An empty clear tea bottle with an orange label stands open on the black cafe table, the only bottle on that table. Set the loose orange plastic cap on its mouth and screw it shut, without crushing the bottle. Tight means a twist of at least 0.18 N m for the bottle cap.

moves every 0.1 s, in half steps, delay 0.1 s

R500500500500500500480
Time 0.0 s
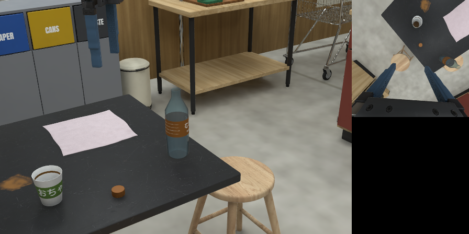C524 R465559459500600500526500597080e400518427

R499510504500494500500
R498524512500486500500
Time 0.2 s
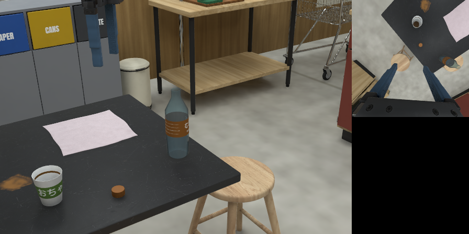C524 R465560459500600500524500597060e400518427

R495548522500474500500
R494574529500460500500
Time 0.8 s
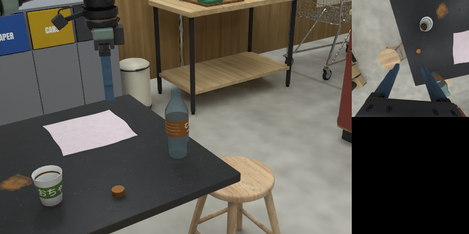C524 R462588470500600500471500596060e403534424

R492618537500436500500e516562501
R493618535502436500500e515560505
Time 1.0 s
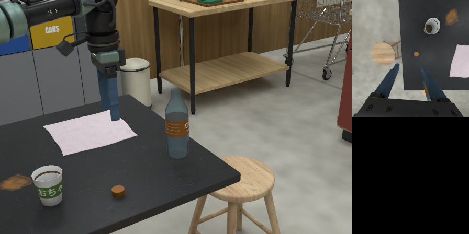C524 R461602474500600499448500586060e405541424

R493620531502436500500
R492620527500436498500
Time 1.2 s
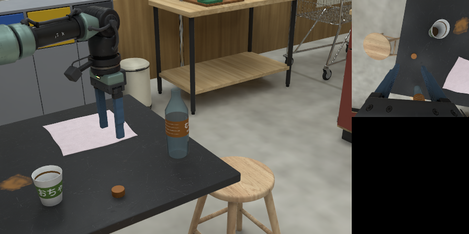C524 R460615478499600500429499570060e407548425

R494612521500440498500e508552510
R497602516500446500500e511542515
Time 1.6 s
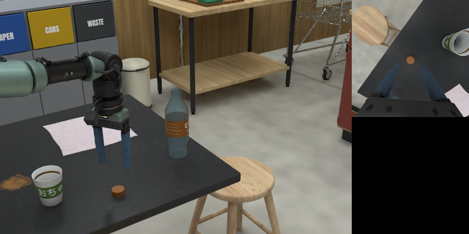C524 R459638482499600500407499536060e409558428

R500530500500484498500
R500510500
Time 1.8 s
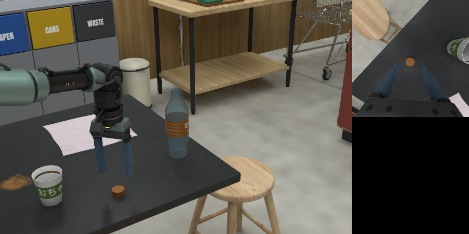C524 R459641482500600500404500529060e409560428

hold
R500500500500500500500
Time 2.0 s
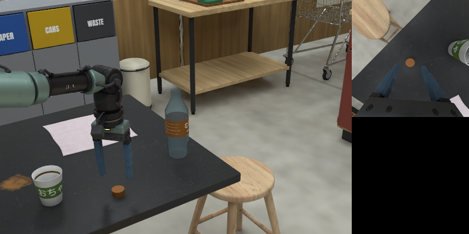C524 R459642482500600500404500529060e409560428

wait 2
R500514500
R502538502
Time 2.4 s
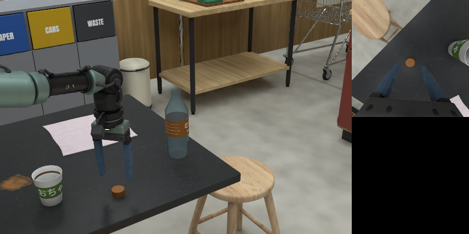C524 R459643481500600500404500529060e409561428

R501550504
R502550502
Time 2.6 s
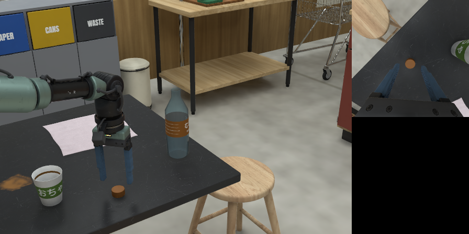C524 R459648482500600500404500529060e409564430

R502540502e504516509
R500528500
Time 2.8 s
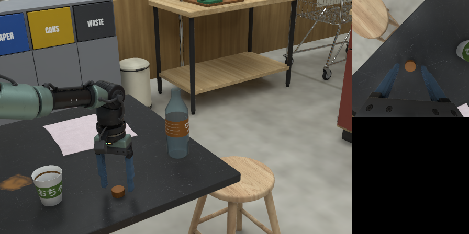C524 R460653482500600500404500529060e410566431

R500516500
hold
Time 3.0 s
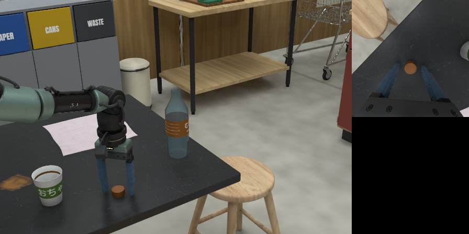C524 R460655482500600500404500529060e410567431

hold
R500498500500500500460
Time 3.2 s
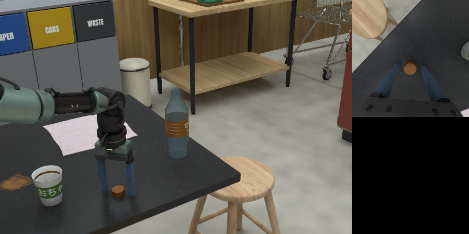C524 R460655482500600500404500529060e410567431

R500500498500500500460
R500500498500500500460
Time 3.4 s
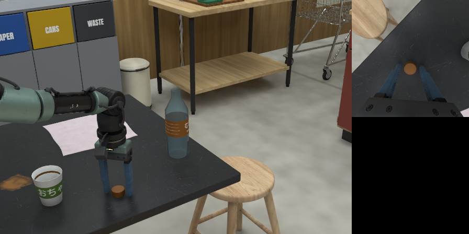C524 R460655482500600500404500529036e410567431

R500500500500500500464
hold
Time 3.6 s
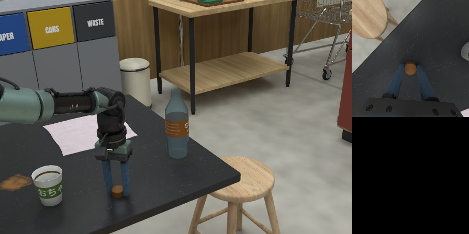C524 R460655482500600500404500529033e410567431

R500490500500494500500
R500472500500486500500
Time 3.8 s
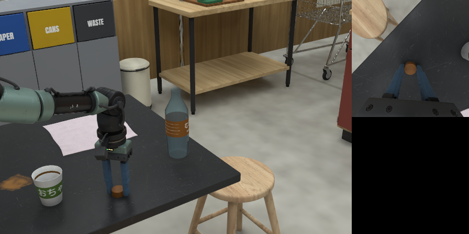C524 R460654482500600500404500527032e410567431

R504448503500474500500
R507424508500462500500
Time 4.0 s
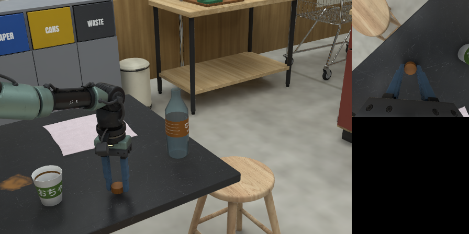C524 R460649482500600500402500518032e410564430

R511402515500450500500e515438499
R517390524500442500500
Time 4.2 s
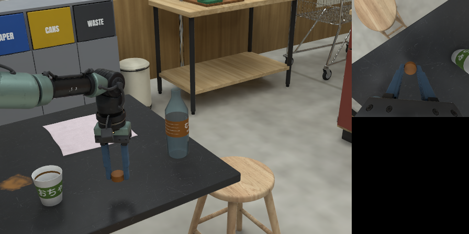C524 R461638484501600500400501499032e411557430

R525388536500440502500
R534390544500438502500
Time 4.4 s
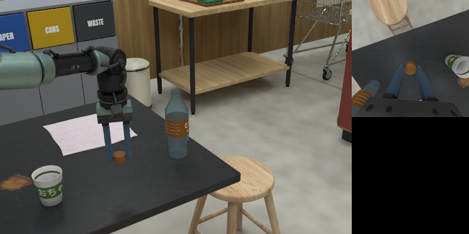C524 R464626488500600500403500476032e414551432

R542398552500438500500e540448545
R546406561500438500500e545452558
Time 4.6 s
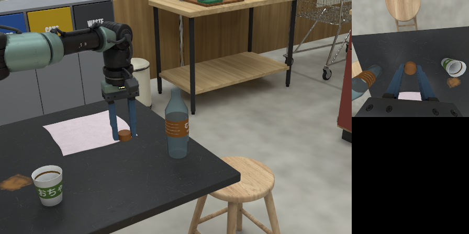C524 R468614493500600500411500454032e419545437

R553414568500438500500e550462574
R560424576500438500500e549468586
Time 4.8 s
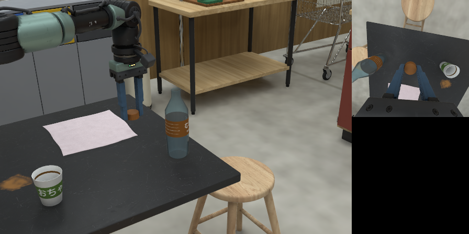C524 R474604501500600500425500434032e424541445

R565436581500438500500e547476598
R568448586500438498500e544484611
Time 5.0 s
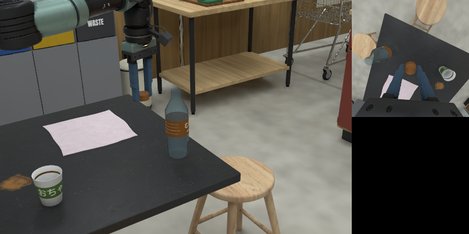C524 R481597510499600500442499418032e429538456

R566462585500440498500e533486617
R563474579500446498500
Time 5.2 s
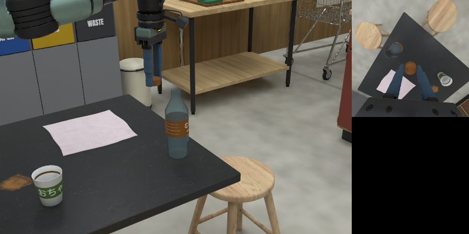C524 R488592520499600500463500407032e433536469

R552486562500458498500
R536496542500472498500
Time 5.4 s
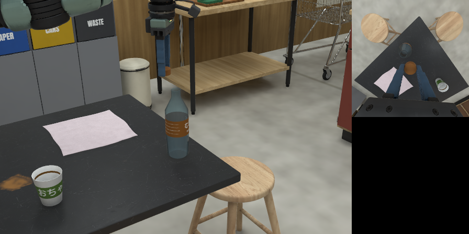C524 R494590527498600500479500402032e435536482

R522502523499484496500
hold
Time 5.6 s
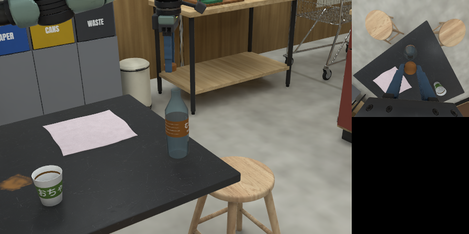C524 R496590530499600500486500401032e435536488

hold
hold
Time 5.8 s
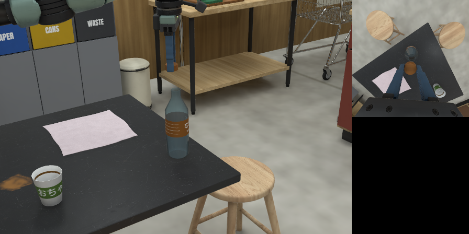C524 R496590530500600500486500401032e435536488

hold
hold
R505516497
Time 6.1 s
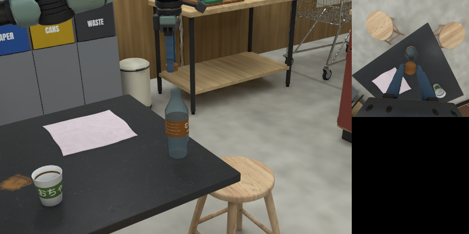C524 R496590530500600500486500401032e435536488

R509534494
R509548494
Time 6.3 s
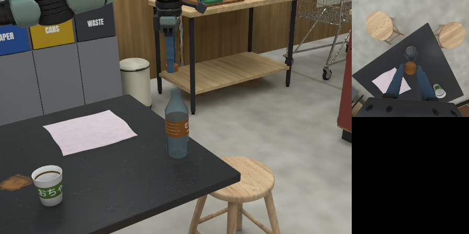C524 R497593530500600500486500401032e435538488

R507554497
R504544499
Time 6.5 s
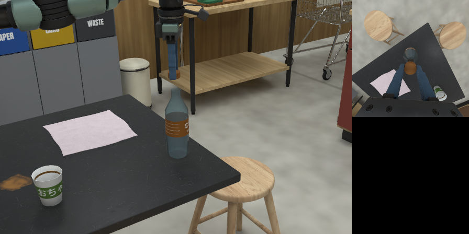C524 R498598529500600500486500401032e435542488

R502530500
R500522500
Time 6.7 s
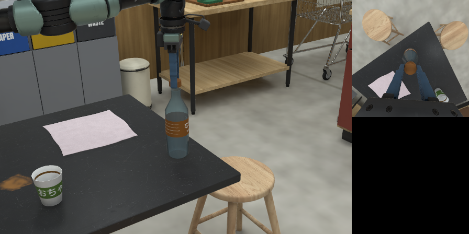C524 R498603529500600500486500401032e435543488

R500518500
R500514500
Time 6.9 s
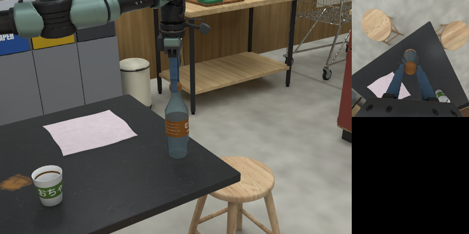C524 R498605529500600500486500401032e435545488

R500512500
hold
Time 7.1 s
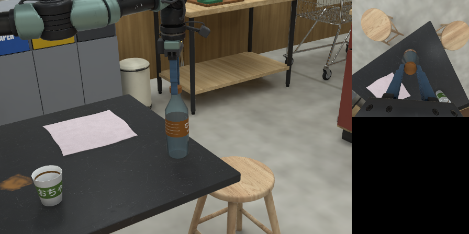C524 R498606529500600500486500401032e435545487

hold
R500512500500518500500e502500500
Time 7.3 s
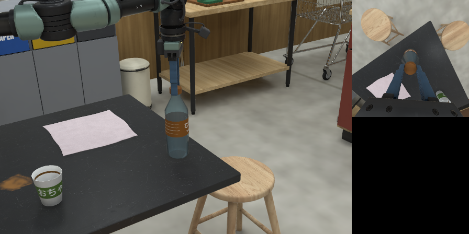C524 R498606529500600500486500401032e435545487

R500518500500540500500
R500518500500570500500
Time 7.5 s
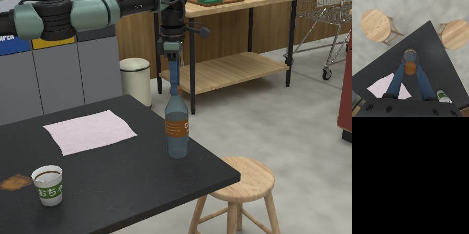C524 R498606529501600500476500403032e435545487

R500518500500598502500e500506502
R500518500500612502500e500504502
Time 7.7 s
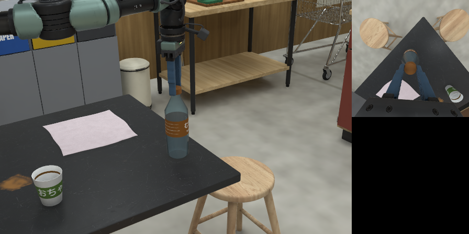C524 R498607529501600500449500414032e435545488

R500518500500614500500e502506498
R500518500500614500500e500506498
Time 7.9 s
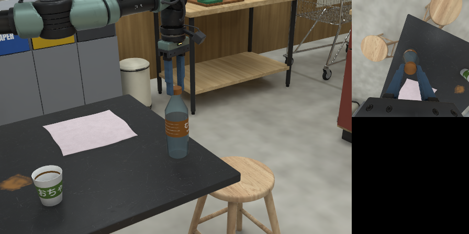C524 R498607529501600500418500443032e435544488

R500518498500614502500e500504502
R500518498500614502500
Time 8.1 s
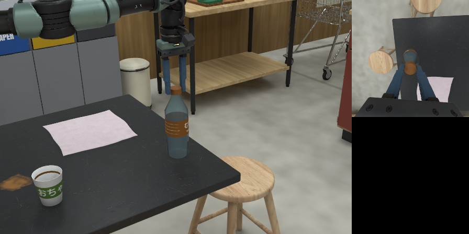C524 R498607529501600500402501482032e435544488

R500518500500614500500
R500518500500614502500
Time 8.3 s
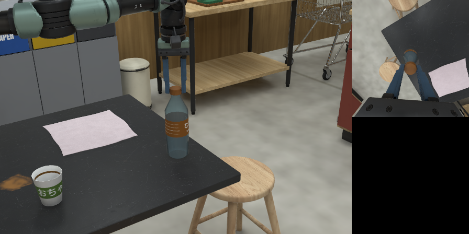C524 R499607529501600500403501525032e435544488

R500518498500616502500e500504502
R500518500500616502500e500504500
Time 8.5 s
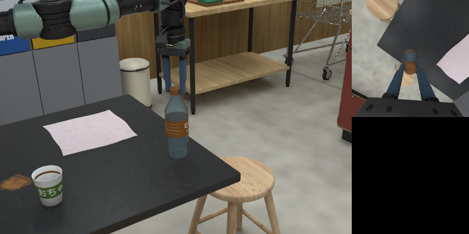C524 R499607529500600500422500563032e435544488

R500518500500614500500e502508498
R500518500500614500500e502508498
